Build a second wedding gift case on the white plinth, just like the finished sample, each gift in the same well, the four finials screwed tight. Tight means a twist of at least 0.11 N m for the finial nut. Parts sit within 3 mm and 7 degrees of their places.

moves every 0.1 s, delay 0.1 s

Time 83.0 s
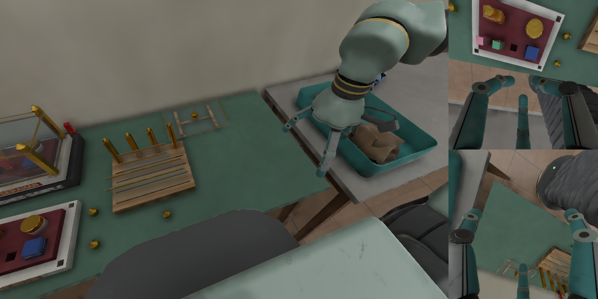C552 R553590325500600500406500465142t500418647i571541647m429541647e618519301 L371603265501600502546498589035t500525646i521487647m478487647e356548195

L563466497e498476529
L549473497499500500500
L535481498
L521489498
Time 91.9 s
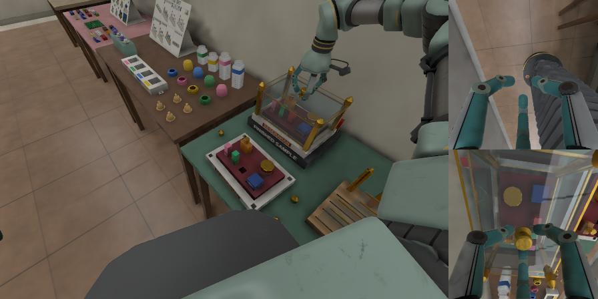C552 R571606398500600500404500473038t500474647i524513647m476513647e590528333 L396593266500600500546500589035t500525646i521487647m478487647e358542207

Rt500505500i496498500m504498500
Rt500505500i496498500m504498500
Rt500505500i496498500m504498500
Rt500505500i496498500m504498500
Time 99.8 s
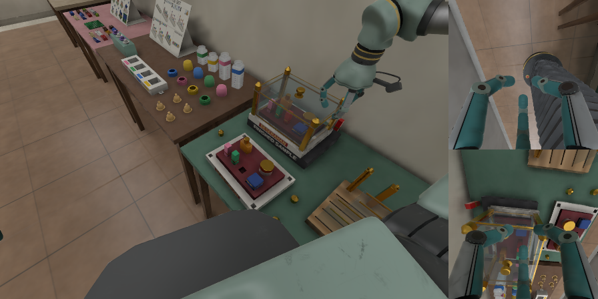C552 R584598363500600501404500473041t500472647i525514647m476514646e619525306 L396593266500600500546500589035t500525646i521487647m478487647e357542207

R517507466
R516506468499500499500
R514505471e518533477
R511505475e513520480
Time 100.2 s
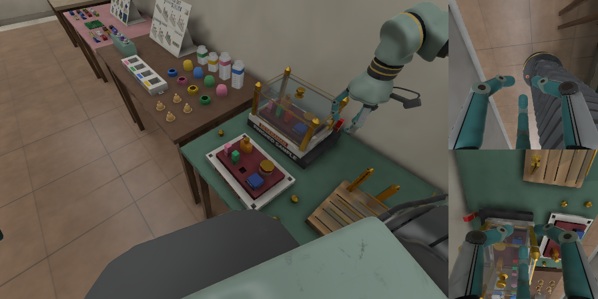C552 R592596350500600501403500475041t500472647i525514647m476514646e631532293 L397589268500600500547500588035t500525646i521487647m478487647e357538210

R510504479e509503481
R509503480
R510503480
R510503479e503474479
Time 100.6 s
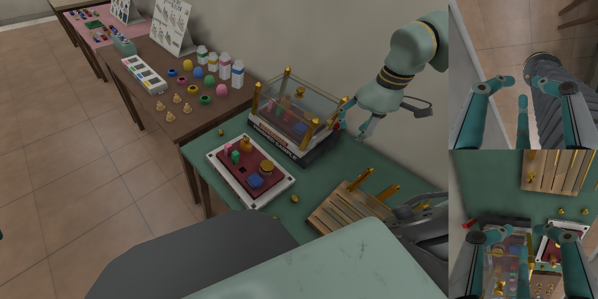C552 R592602346501600500404501473041t500472647i525514647m476514646e633540290 L395593266500600500546500589035t500525646i521487647m478487647e357542207

R511503479e501472480
R510503480e500472481
R513505474e500471475
R519507462
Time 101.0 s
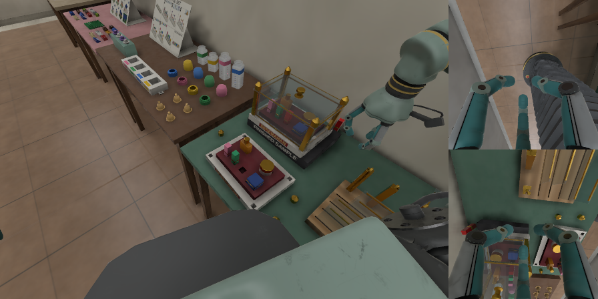C552 R595603340501600500404501473041t500472647i525514647m476514646e633532283 L395593266500600500546500589035t500525646i521487647m478487647e357542208

R523508454
R521507458
R515505469
R509503482
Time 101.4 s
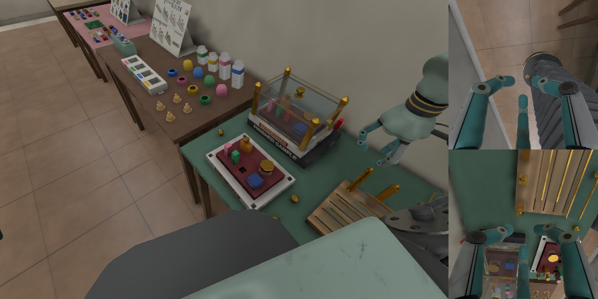C552 R602605328501600500404501473041t500472647i525514647m476514646e634522272 L395593266500600500546500589035t500525646i521487647m478487647e357542208

hold
hold
hold
R500499499
hold
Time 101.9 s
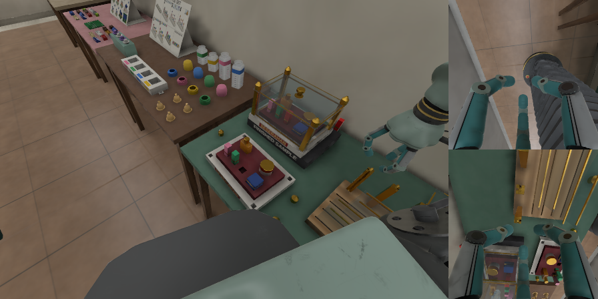C552 R603606325500600500404501473041t500472647i525514647m476514646e634520268 L395593266500600500546500589035t500525646i521487647m478487647e357542208

Re502505500
Re506514497
Re509524496
Re510529496
Re510531496
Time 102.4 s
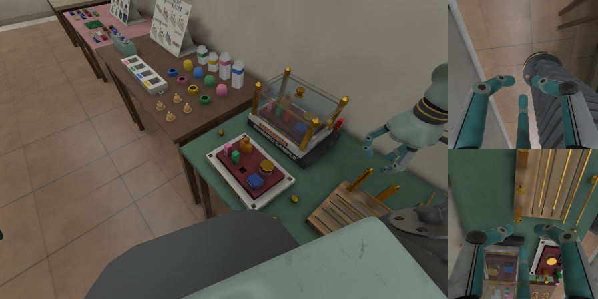C552 R603606325500600500404501473041t500472647i525514647m476514646e635523267 L395593266500600500546500589035t500525646i521487647m478487647e358542208

Re509531496
Re508530497
Re507528497
Re505528500
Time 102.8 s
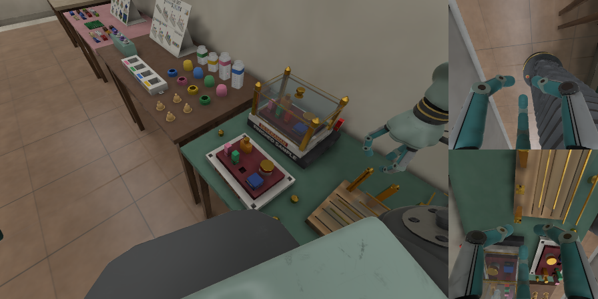C552 R603606325500600500404500473041t500472647i525514647m476514646e638533266 L395593266500600500546500589035t500525646i521487647m478487647e357542208

Re504527501
Re504526500
Re503526501
Re502525502
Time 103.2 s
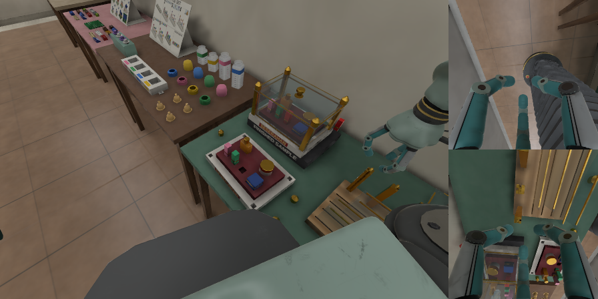C552 R603606325500600500404500473041t500472647i525514647m476514646e639541265 L395593266500600500546500589035t500525646i521487647m478487647e357542208

Re502523501
Re502523501
Re501521502
Re501521503
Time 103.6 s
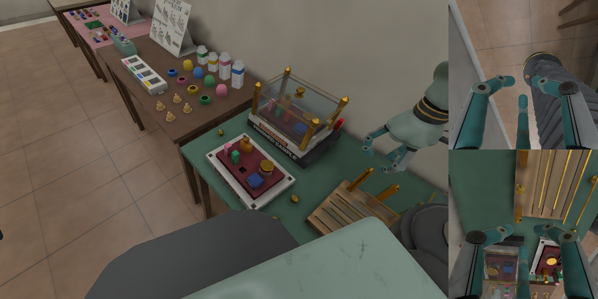C552 R603606325500600500404500473041t500472647i525514647m476514646e640548265 L395593266500600500546500589035t500525646i521487647m478487647e357542208

Re500521503 Le500502501
Re499521503
hold
hold
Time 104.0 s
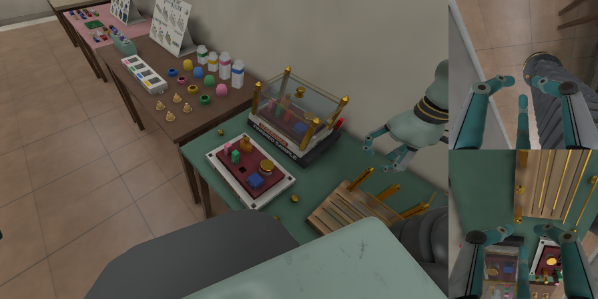C552 R603605325501600500404501473041t500472647i525514647m476514646e640555266 L395592266500600500546500589035t500525646i521487647m478487647e357542208

hold
hold
hold
R502499506501502500500t500502500i499499500
